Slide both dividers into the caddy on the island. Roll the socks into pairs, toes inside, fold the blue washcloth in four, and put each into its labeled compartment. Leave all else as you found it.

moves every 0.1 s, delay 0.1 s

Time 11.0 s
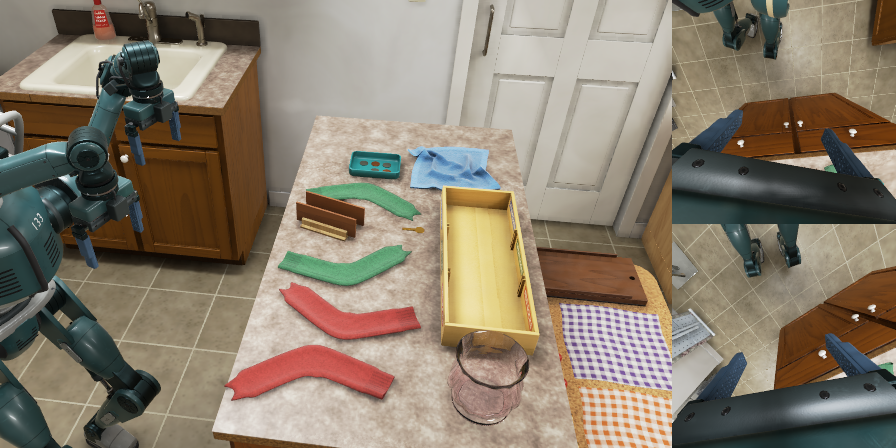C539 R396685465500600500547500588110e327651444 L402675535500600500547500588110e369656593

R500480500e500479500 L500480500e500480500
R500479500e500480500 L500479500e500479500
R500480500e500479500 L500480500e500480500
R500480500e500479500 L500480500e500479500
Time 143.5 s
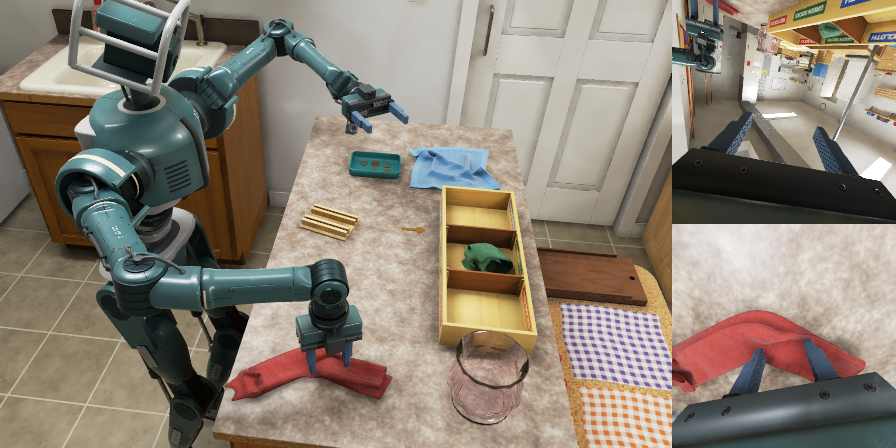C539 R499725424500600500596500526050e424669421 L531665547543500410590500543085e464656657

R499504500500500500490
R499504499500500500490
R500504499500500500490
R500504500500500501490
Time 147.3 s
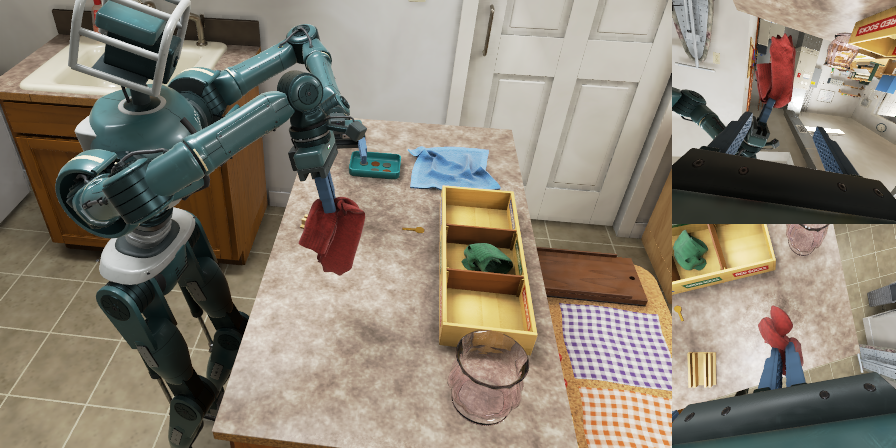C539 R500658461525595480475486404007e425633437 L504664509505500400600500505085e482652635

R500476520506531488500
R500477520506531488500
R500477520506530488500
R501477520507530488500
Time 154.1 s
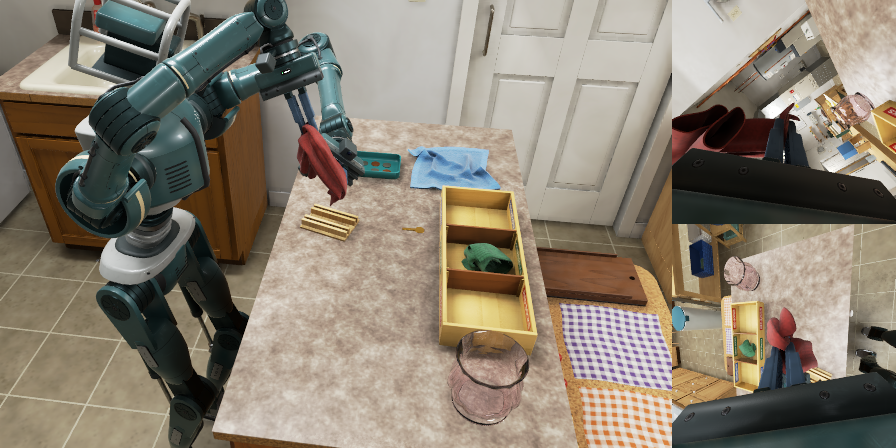C539 R489635483535588468406534492007e419613455 L502665481501504400569572503004e490648609

R489513499504500500500 L501501500500494548500
R491514499503500500500 L500501500500494548500
R493515499503500500500 L500501500499493548500
R494515499503500500500 L501500500498492548500
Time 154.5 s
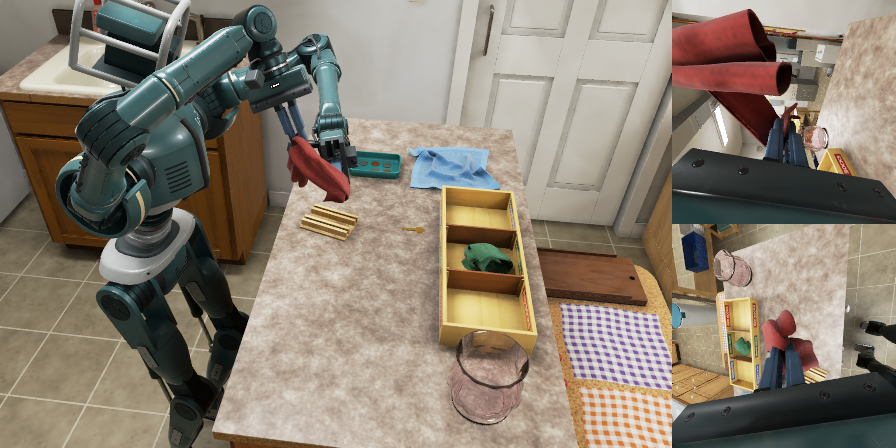C539 R486640483535589472407535493007e416615449 L502665481505507400513599507004e490649610

R495515499504500500500 L501501500498492548500
R496516500 L501501500497492548500
R498516500503500501500 L501501501496491547500
R500515499504500501500 L501500501496490547500
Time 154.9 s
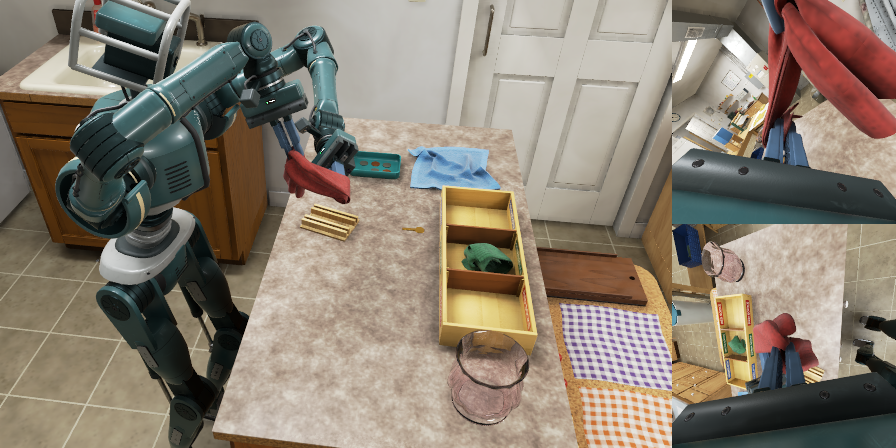C539 R483648483536590476407535494007e415618444 L503665481511510401437578501004e488644609

R501515498504501500500 L501500500496490547500
R502515499503501500500 L501500500495490548500
R503514499503500500500 L501500500494490548500
R505513499503500500500 L502500500493489547500
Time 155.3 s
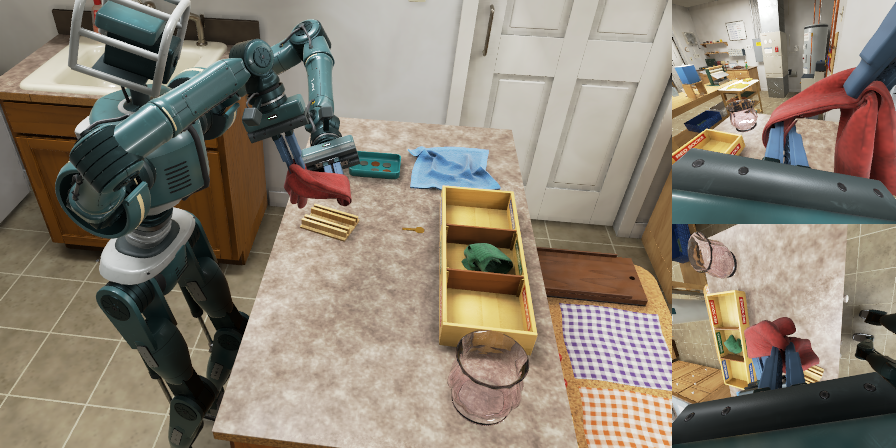C539 R484654482535592481406535497007e415621440 L503666482517514402403518486004e487640608

R506513499503500500500 L501500500492489546500
R507513498503500500500 L501500500492489546500
R507511498503500500500 L502500501492489544500
R507509499503500500500 L501500500493490539500
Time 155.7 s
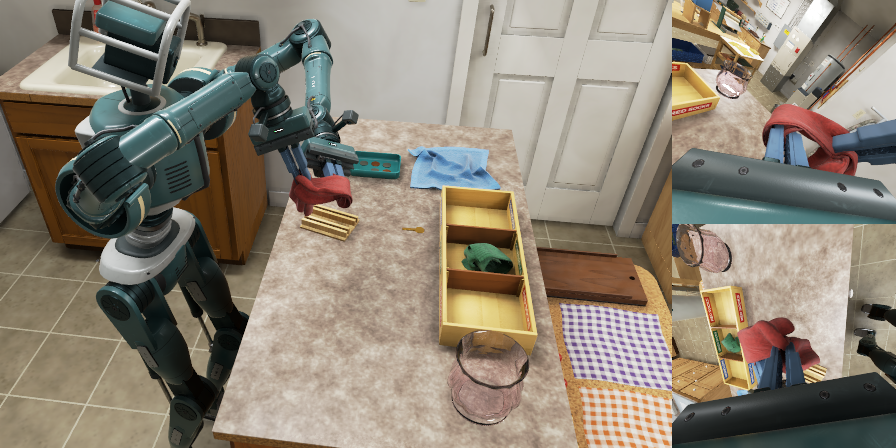C539 R487660482536592485407536498007e416624438 L504666482521517404417451473004e486639607

R506506499 L501500500494493530500
R504504499501500501500 L501500500496495520500
L501499501498497510500
R500501500
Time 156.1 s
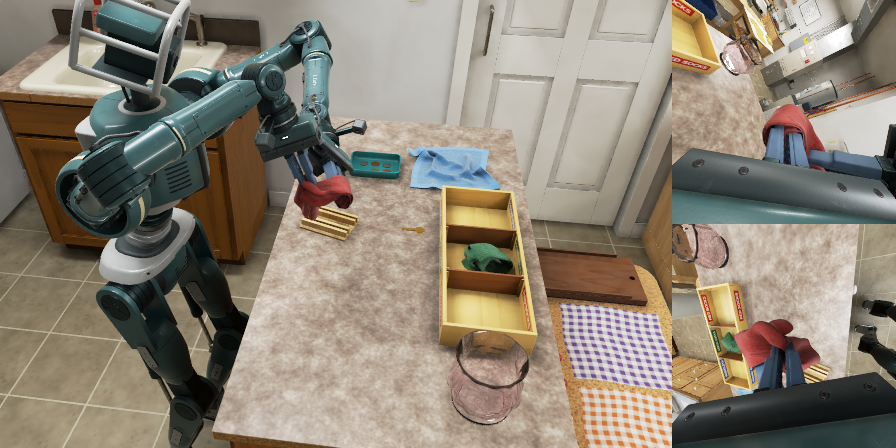C539 R489662481536593488407536499007e417626437 L504666482523519405443423471004e487640607

hold
L501500500500500500500
hold
hold
hold
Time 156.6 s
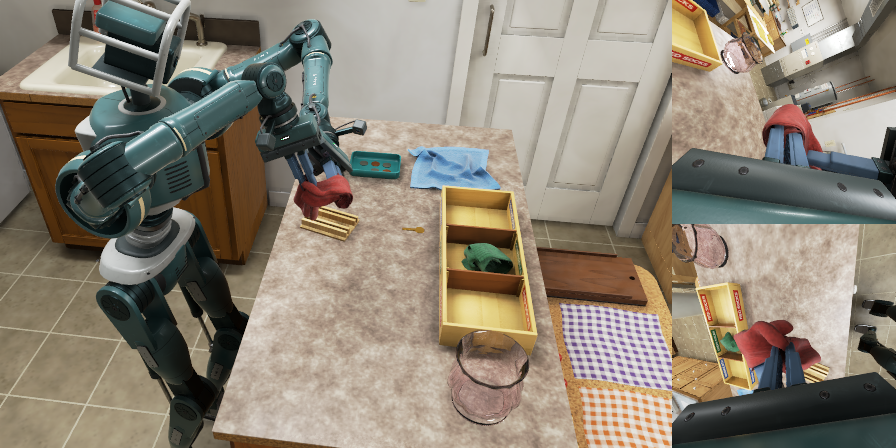C539 R489662482535593488407536499007e418626437 L504666482524519405447421471004e487639607

hold
hold
hold
hold
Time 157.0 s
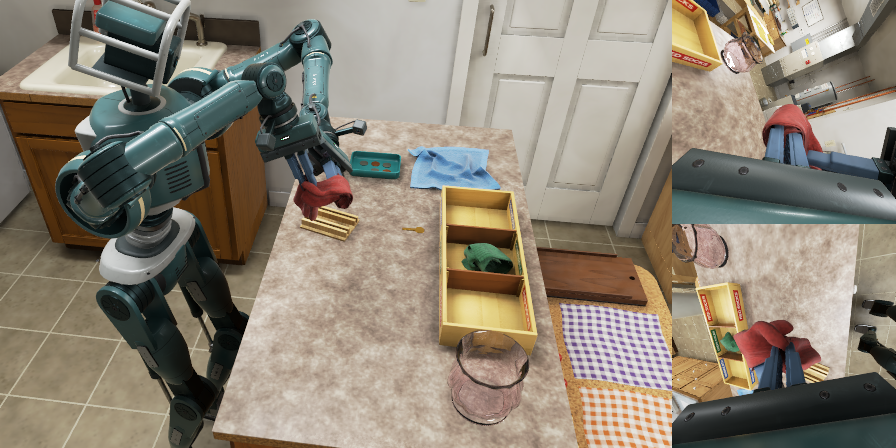C539 R489662482535593488407536499007e418626437 L504666482524519405447421471004e487639607

R499500500500500500523
hold
hold
hold
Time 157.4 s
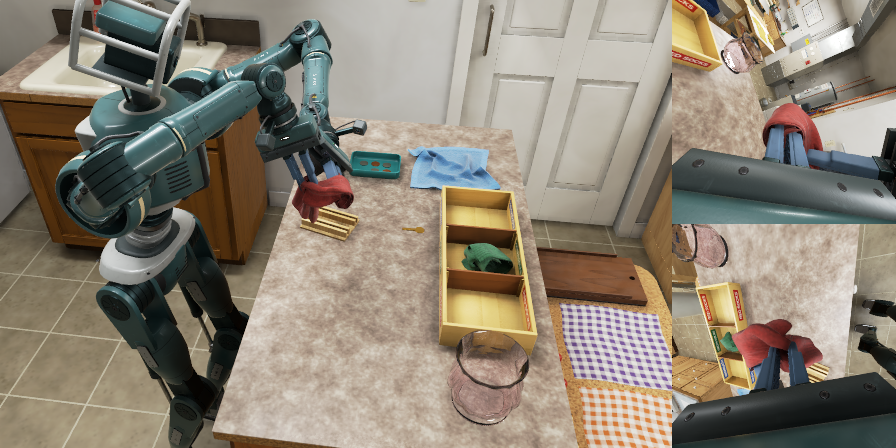C539 R489662482536593488407536499013e417626437 L504666482524519405447421471004e487639607

hold
hold
hold
L500500500499499505500
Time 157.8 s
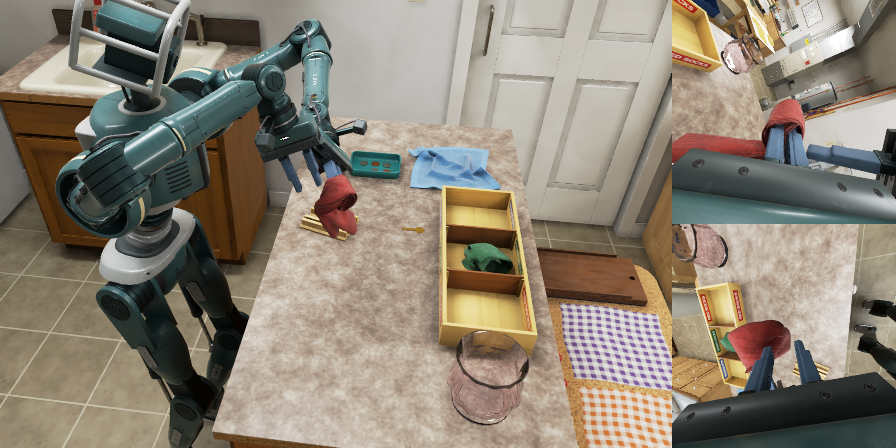C539 R489662482535593488407536499030e417626437 L504666482524519405446421471004e487639607

R500500500500500500540 L500500500497497513500
R499496499502499500540 L500500500494495524500
R498492498504496500540 L500500500492494533500
R498489497505494500540 L500500500491493540500
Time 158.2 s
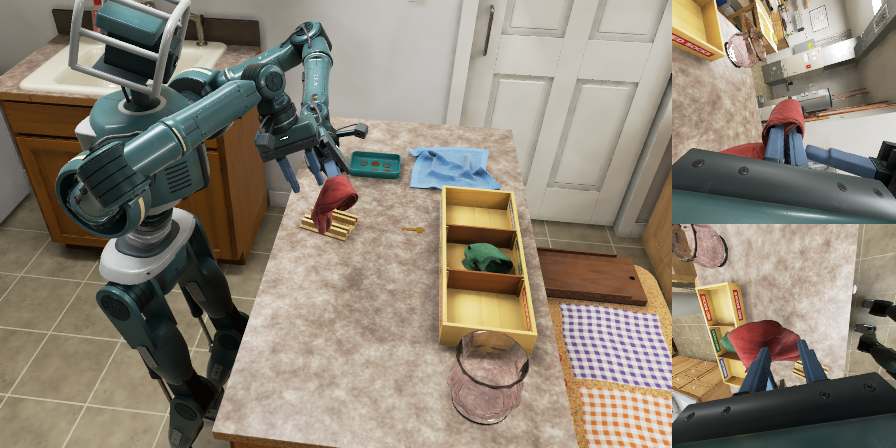C539 R489662481536593489407536499043e417626436 L504666482524520405463411473004e487641608

R499487497506494501540 L499500499490492544500
R505487497506495503534 L500499500489491546500
R513489495504496505500 L500500500490491547500
R519491495502498507500 L501500500490491547500
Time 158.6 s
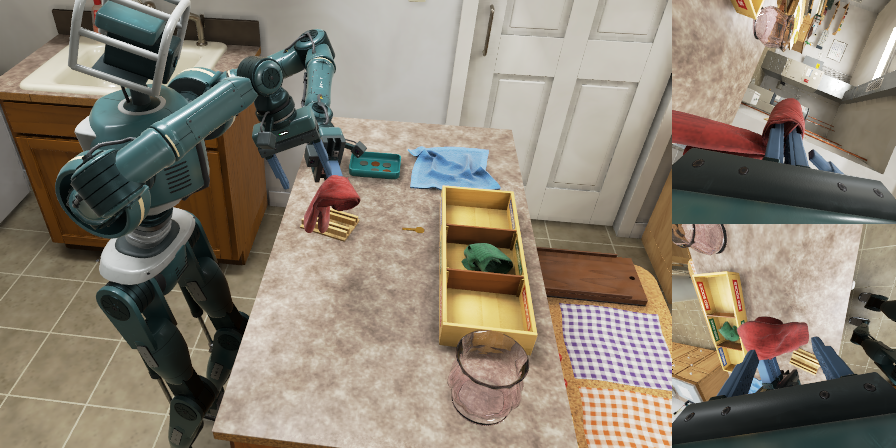C539 R489657480535594499406535494074e416628434 L504666482523521405518403483004e490647609

R521494495500499507500e519495518 L500500500490491546500
R521495495499500507500 L500500500491491546500
R519496495499500506500 L499500500491492547500
R513498497500500504500 L499501500491492547500
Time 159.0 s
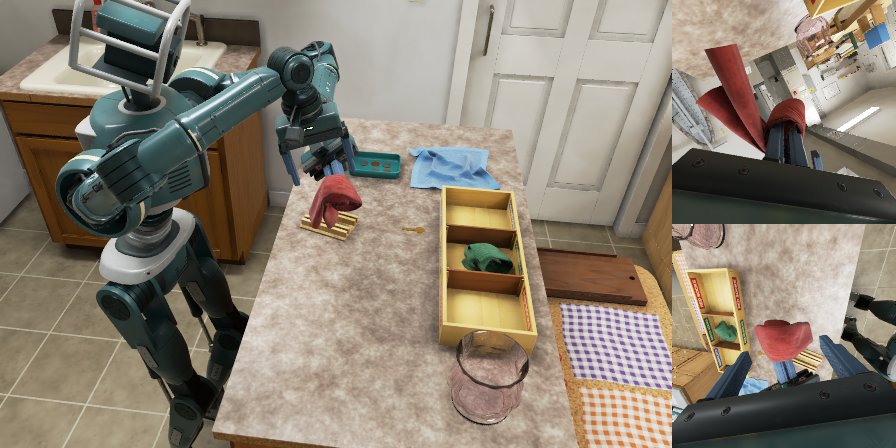C539 R498653478524597502403524492095e424627441 L504666482520523405583444504004e492654609

L500501500491491546500
L500500500492491546500e503516498
L499500499493491547500
L499499499493491547500
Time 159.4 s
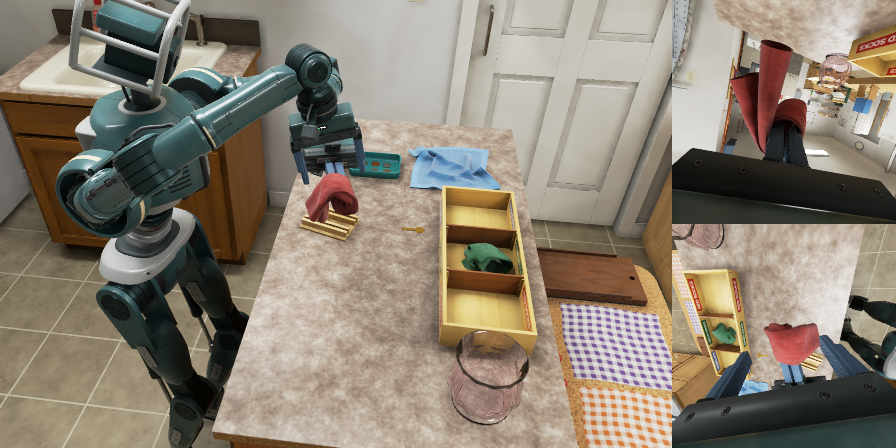C539 R501653477520598502402520492095e428627444 L504667482517524404597511520004e494663609

L499500500492492547500
L500500500493492547500e502516498
L500500500494492547500
L499500500494492545500
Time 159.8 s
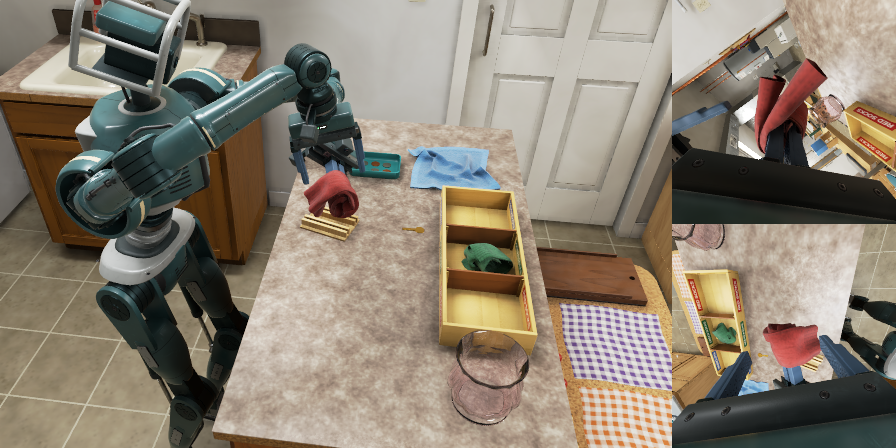C539 R501653477521598502402521492095e428627444 L503666482513524404570567526004e495670607

L499501500495492542500e501511497
L499500500497494533500
L499500499498496523500
L500500499498498512500
